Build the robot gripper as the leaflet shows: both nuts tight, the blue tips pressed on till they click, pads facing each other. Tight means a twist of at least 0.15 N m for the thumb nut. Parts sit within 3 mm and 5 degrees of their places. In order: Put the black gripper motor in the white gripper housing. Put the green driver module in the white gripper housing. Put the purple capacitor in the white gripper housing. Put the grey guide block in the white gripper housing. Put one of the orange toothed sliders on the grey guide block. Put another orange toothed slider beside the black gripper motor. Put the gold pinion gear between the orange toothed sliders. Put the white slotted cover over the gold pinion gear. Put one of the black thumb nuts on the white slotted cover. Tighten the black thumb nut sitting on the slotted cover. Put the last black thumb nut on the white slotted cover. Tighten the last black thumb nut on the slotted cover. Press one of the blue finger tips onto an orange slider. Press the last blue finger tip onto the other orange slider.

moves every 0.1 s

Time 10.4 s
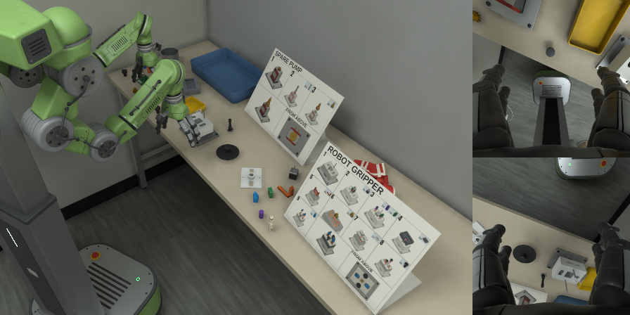C543 R445742539500600500413500550126t518426647i518574647m482574647r482426647e394706488 L409742624500600500587500451126t518574647i518426647m482426647r482574647e353699575

R499499499 L499499499t500499500i500501500m500501500r500499500
L495497501500498500500t500494500i500506500m500506500r500494500
L490493504500494500500t500488500i500512500m500512500r500488500
L483489508500490500500t500489500i500511500m500511500r500488500
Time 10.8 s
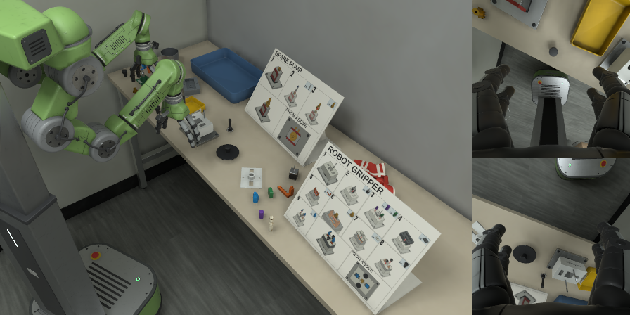C543 R445742539500600500413500550126t518426647i518574647m482574647r482426647e394706488 L406740626500600500590500456113t518565647i518435647m482435647r482565647e352699575

L476485511500486500500t500491500i500511500m500511500r500489500
L472482513500484500500t500494500i500511500m500511500r500489500
L471482514500483500500t500495500i500511500m500511500r500489500
L471482514500482500500t500495500i500511500m500511500r500489500
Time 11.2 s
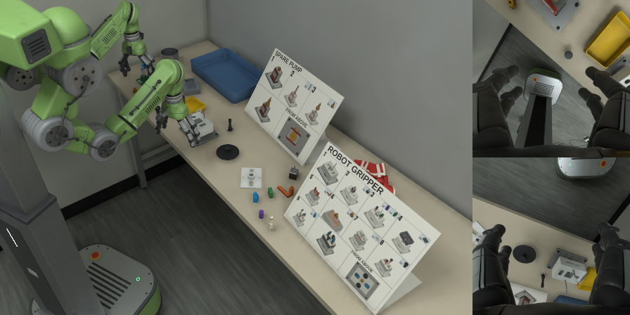C543 R445742539500600500413500550126t518426647i518574647m482574647r482426647e394706488 L395733632501600500598499479092t518556647i518449647m482449647r482551647e347697578

L472482513500482501500t500493500i500511500m500511500r500489500
L472482513500483501500t500492500i500511500m500511500r500489500
L472482513499483500500t500491500i500512500m500512500r500488500
L472481513499483500500t500491500i500512500m500512500r500488500
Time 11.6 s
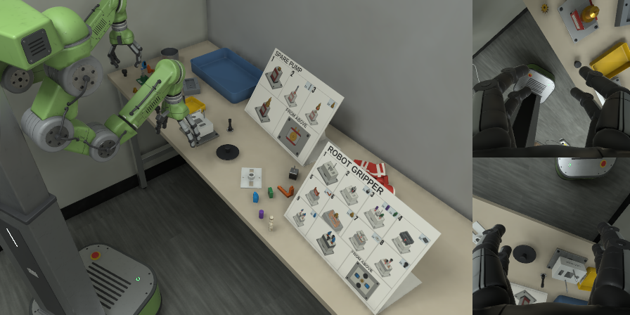C543 R445742539500600500413500550126t518426647i518574647m482574647r482426647e394706488 L383725638501600500600499506068t518546647i518462647m482462647r482538647e341692580

L472482514500483501500t500491500i500512500m500512500r500489500
L472482514500483501500t500492500i500505500m500505500r500495500
L472482513500483500500t500489500i500505500m500505500r500496500
L472482513500483500500t500499499i500503499m500503499r500497499
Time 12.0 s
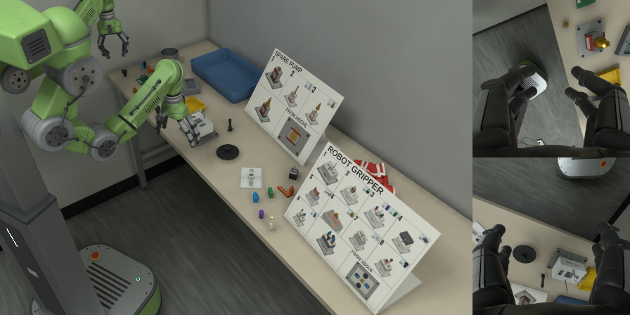C543 R445742539500600500413500550126t518426647i518574647m482574647r482426647e394706488 L371717645501600500595499531048t518534647i518471647m482471647r482530647e335684582

L472482513500483501500t500491498i500516496m500516496r500483496
L472481513500483501500t500496500i500501500m500501500r500499500
L472481513500483500500
L473482513500483500500t500497500i500500501m500500501r500501500
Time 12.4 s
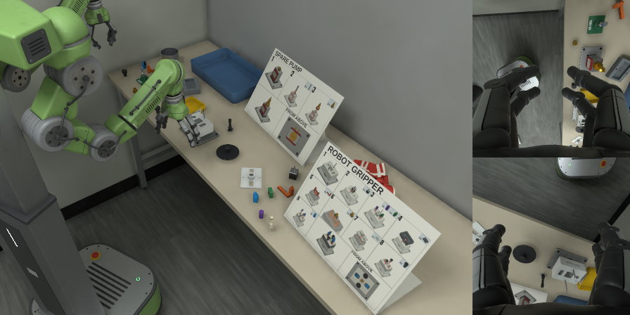C543 R445742539500600500413500550126t518426647i518574647m482574647r482426647e394706488 L359709651501600500583500555040t518530647i518474646m482474646r482526646e330676585

L473482513500483500500t500498500i500497500m500497500r500503500
L476484511501485500500
L482488508501489501500r500503501
L489492504500494501500
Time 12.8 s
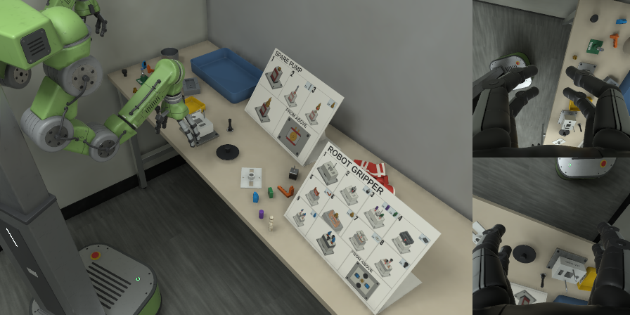C543 R445742539500600500413500550126t518426647i518574647m482574647r482426647e394706488 L350704656500600500571500571039t518528646i518473646m482473646r482528646e326670588

hold
hold
hold
hold
hold
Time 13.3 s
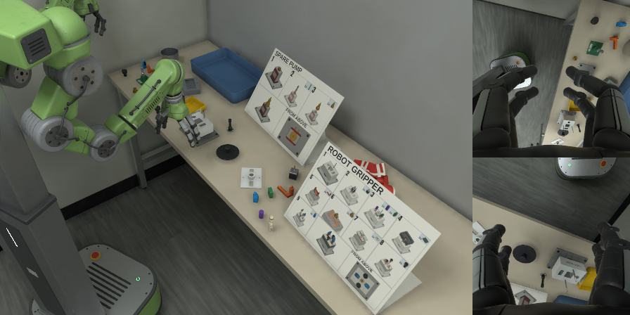C543 R445742539500600500413500550126t518426647i518574647m482574647r482426647e394706488 L350703656500600500570500571040t518528646i518472646m482472646r482528647e326669588

L499499498
hold
hold
hold
B503501496
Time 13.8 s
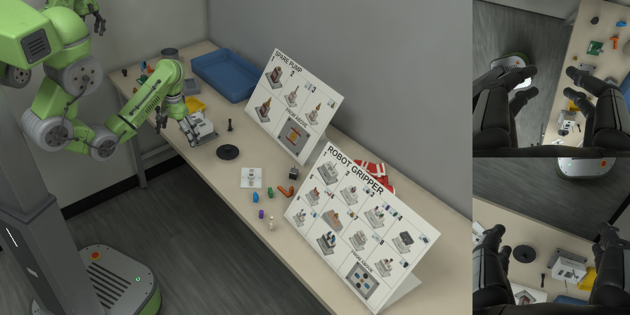C543 R445742539500600500413500550126t518426647i518574647m482574647r482426647e394706488 L350703656500600500570500571040t518528646i518472646m482472646r482528647e326669588

B511503487
B521505475
R501501503 B531506463
B539508453
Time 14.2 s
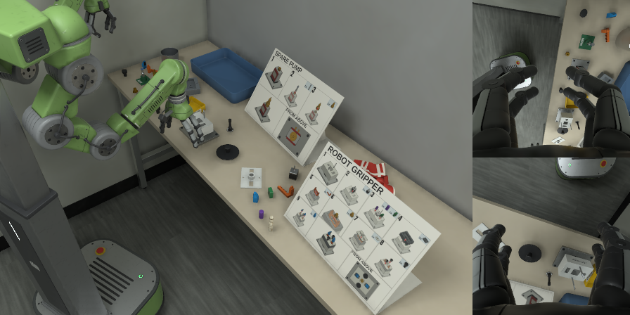C543 R450741539500600500417500556126t518426647i518574647m482574647r482426647e397706492 L363702662500600501575499566040t518528646i518472646m482472646r482528647e335669597

B546509446
B549510442
B551510439
B550509440
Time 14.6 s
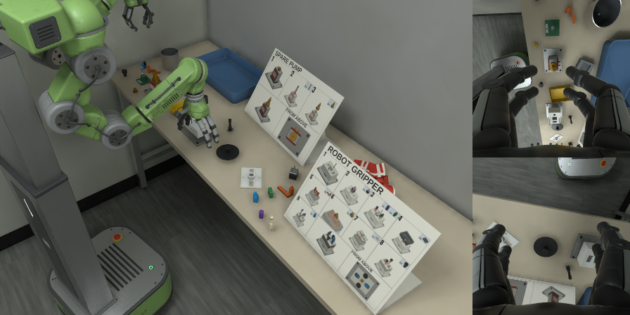C543 R464742541500600500428500569126t518426647i518574647m482574647r482426647e403706503 L400704677500600500586500552040t518528646i518472646m482472646r482528647e361669617

B546508445
B540508452
B533507460
B523505471
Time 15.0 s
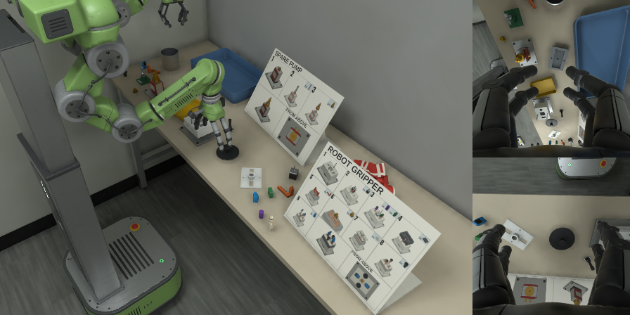C543 R477742539500600500439500579126t518426647i518574647m482574647r482426647e410706510 L434704683500600500592500538040t518528646i518472646m482472646r482528647e385668629

B512503485
L496497496
hold
hold
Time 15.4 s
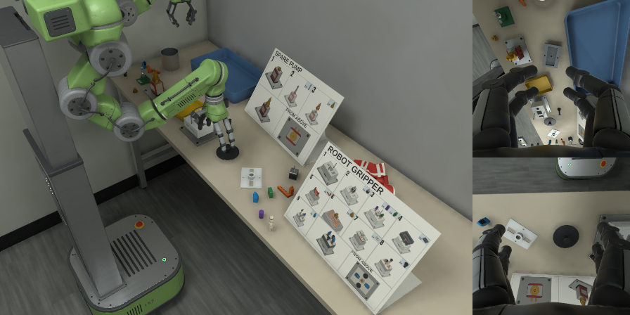C543 R478741538500600500441500581126t518426647i518574647m482574647r482426647e411706511 L439703683500600500593500536040t518528646i518472646m482472646r482528647e389668631

hold
hold
hold
hold
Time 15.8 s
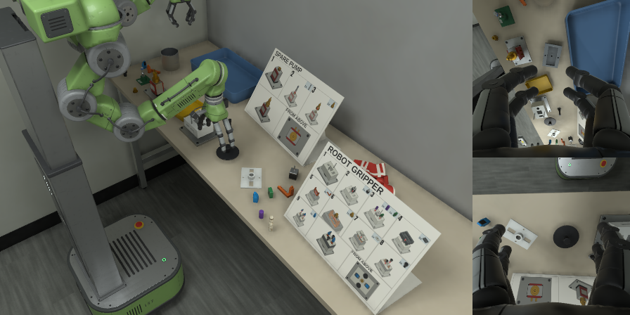C543 R479742538500600500441500581126t518426647i518574647m482574647r482426647e411706511 L439703683500600500593500536040t518528646i518472646m482472646r482528647e390669631

hold
hold
hold
R507501499500498500500t500505500i500495500m500495500r500505500
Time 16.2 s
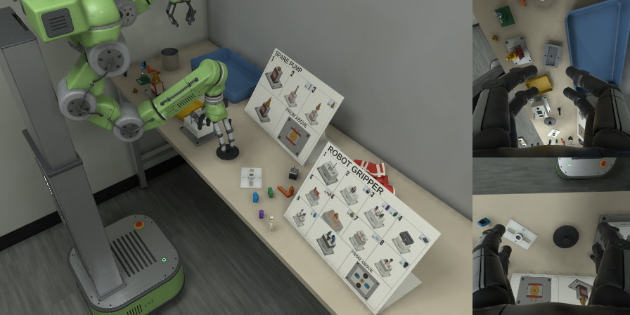C543 R478741538500600500441500581126t518426647i518574647m482574647r482426647e411706511 L439703683500600500593500536040t518528646i518472646m482472646r482528647e389668631

R517504499500496500500t500510500i500490500m500490500r500510500e515499505
R531508497500494500500t500511500i500489500m500489500r500511500
R541511496500492500500t500509500i500489500m500489500r500511500
R547512495500490499500t500507500i500489500m500489500r500511500
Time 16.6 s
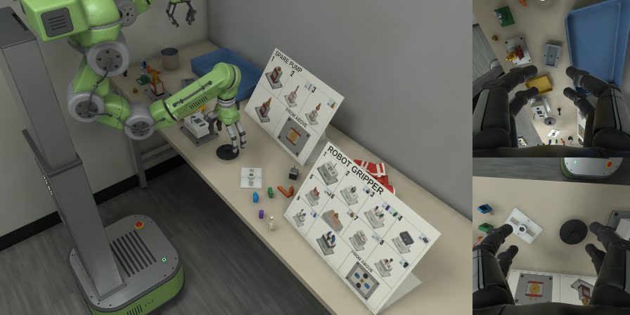C543 R491745537499600500434499575107t518438647i518561647m482561647r482439647e421707515 L439703683500600500593500536040t518528646i518472646m482472646r482528647e389669631

R549511495500489499500t500506500i500489500m500489500r500511500
R550511495501489499500t500505500i500489500m500489500r500511500
R550511495501489498500t500506500i500489500m500489500r500511500
R549511495500489498500t500507500i500489500m500489500r500511500
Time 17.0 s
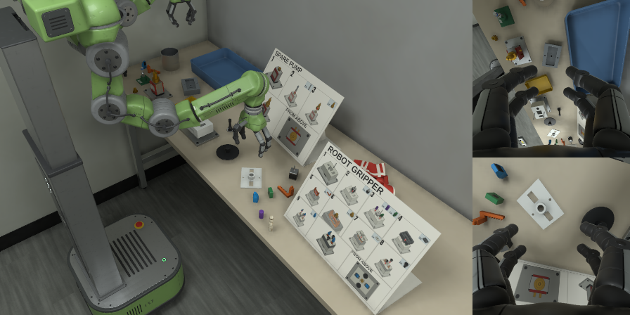C543 R513751534498600500422499563085t518446647i518547647m482547647r482453647e440706518 L439703683500600500593500536040t518528646i518472646m482472646r482528647e389669631

R550511495500489498500t500508500i500489500m500489500r500511500
R550512496500489498500t500509500i500489500m500489500r500511500
R549512496500489498500t500509500i500488500m500488500r500512500
R548511496501489498500t500509500i500495500m500495500r500505500
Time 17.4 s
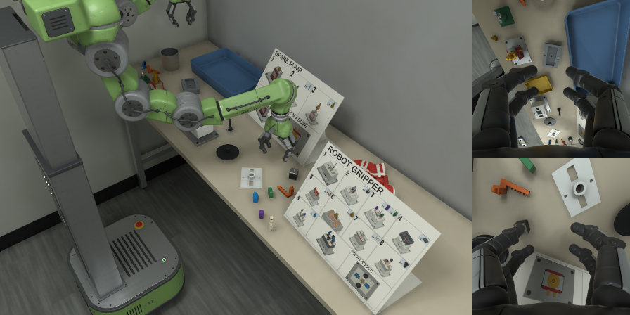C543 R535756532498600499413499549061t518457647i518534647m482534647r482466647e460701519 L439703683500600500593500536040t518528646i518472646m482472646r482528647e389669631

R544509496501490498500t500510500i500495500m500495500r500505500
R533506497500493498500i500498499m500498499r500502499
R521504498500496498500t500508498i500485496m500485496r500515496
R509501499501498498500t500502500i500499500m500499500r500501500
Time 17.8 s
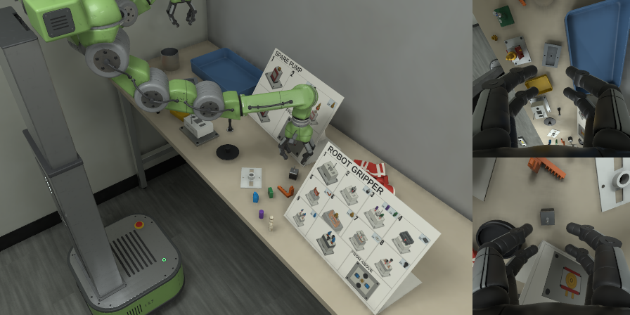C543 R550760531498600500408498539044t518468647i518527646m482527646r482473646e474691520 L440703683500600500593500536040t518528646i518472646m482472646r482528647e389668631

R501499499t500504500i500497500m500497500r500503500
Ri500506502m500506502r500494502
Rt500502500
Rr500497500
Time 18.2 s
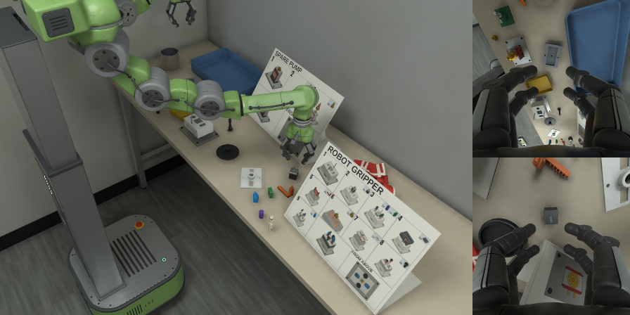C543 R551760530500600500408499539041t518471647i518528647m482528647r482472647e474692520 L439703683500600500593500536040t518528646i518472646m482472646r482528647e389668631

Ri500501500m500501500
hold
hold
Re500491501
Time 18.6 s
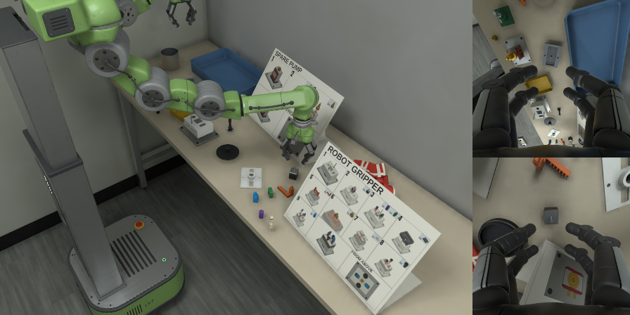C543 R551760531500600500408499539042t518471647i518529647m482529647r482471646e474692520 L440703683500600500593500536040t518528646i518472646m482472646r482528647e389668631

R497498500
hold
hold
Re502495501
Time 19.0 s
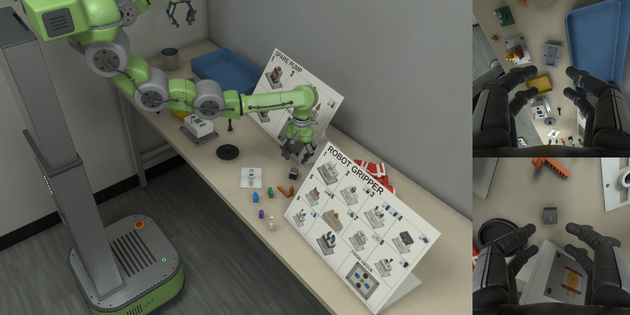C543 R551760531500600500408500539042t518471647i518529647m482529647r482471646e474691520 L439703683500600500593500536040t518528646i518472646m482472646r482528647e389668631

hold
R499501499
R499507499499499499500
R499512500
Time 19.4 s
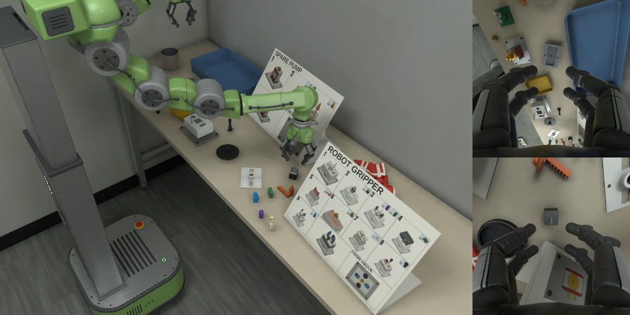C543 R551762530500600500408500538042t518471647i518529647m482529647r482471646e474690520 L439703683500600500593500536040t518528646i518472646m482472646r482528647e389668631

R499516500
R499517499
R498518499
R498517500
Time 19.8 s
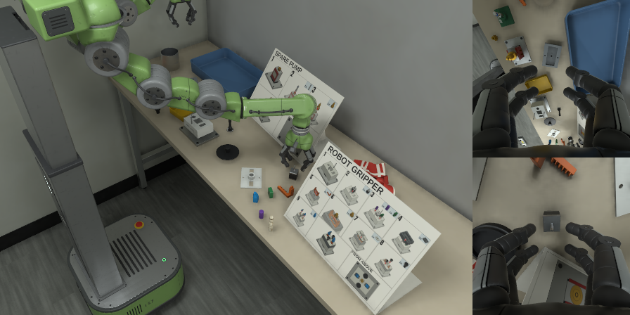C543 R551770530500600499407500538042t518471647i518529647m482529647r482471646e475691520 L439703683500600500593500536040t518528646i518472646m482472646r482528647e389668631

R499513500
R498508499
hold
R498499500
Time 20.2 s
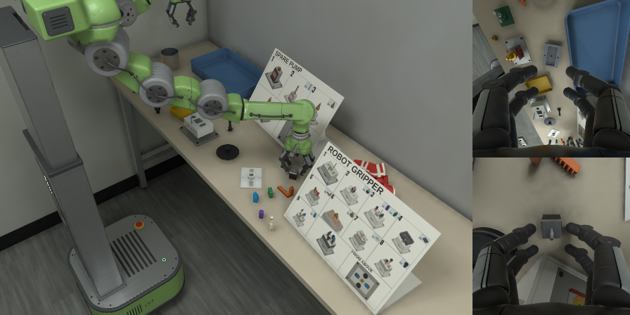C543 R551774530500600499407500538042t518471647i518529647m482529647r482471646e476691520 L439703683500600500593500536040t518528646i518472646m482472646r482528647e389668631

hold
R498499500t500506500i500494500m500494500r500505500
Rt500511500i500488500m500488500r500511500
Rt500512500i500487500m500487500r500511500
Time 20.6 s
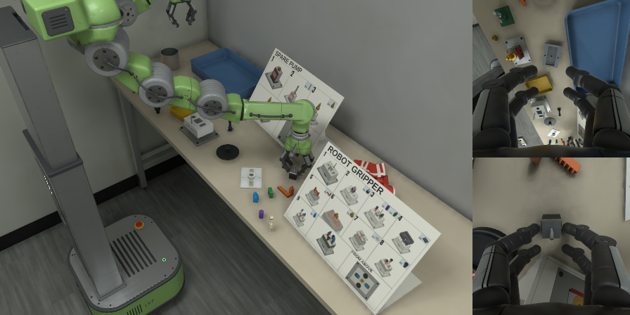C543 R551774530500600499407500538027t518479647i518522647m482521647r482478646e476691520 L439703683500600500593500536040t518528646i518472646m482472646r482528647e389668631

Rt500510500i500492500m500492500r500511500
Rt500500499i500500499m500494499r500505500
Rt500499499r500505500
Rt500507498i500490497m500495498r500503499
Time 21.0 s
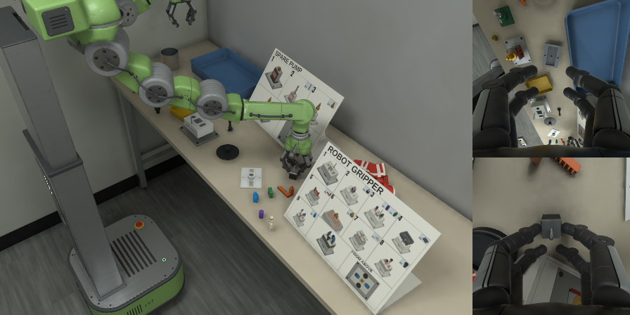C543 R551774530500600499407500538026t518479647i518522647m482514646r482486646e476691520 L439703683500600500593500536040t518528646i518472646m482472646r482528647e389668631

Rt500512497i500485496m500490496r500508496
Rt500515495i500480493m500487494r500512494
Rm500490496
R498495500t500513495i500481493r500505498
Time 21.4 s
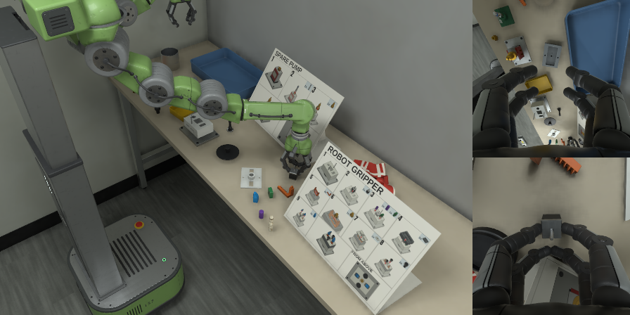C543 R551774530500600499407500538023t518482647i518520647m482505643r482493643e476691520 L439703683500600500593500536040t518528646i518472646m482472646r482528647e389668631

R498488500
R498479500
R498472500
R498471500
